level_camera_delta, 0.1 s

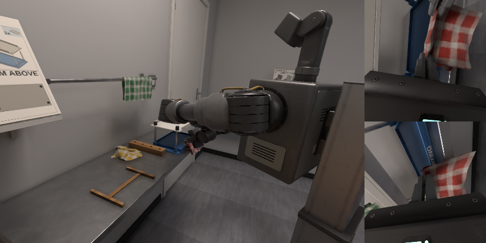R 122 424 1131, -82 48 32, 39 87 -31, 4. L 62 424 1056, -46 48 75, 39 87 -31, 3. Base. Camera 487, 2 28 96, 100 -7 0

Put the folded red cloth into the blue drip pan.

R492501506501498501499 L494502505501496502501 B500500500
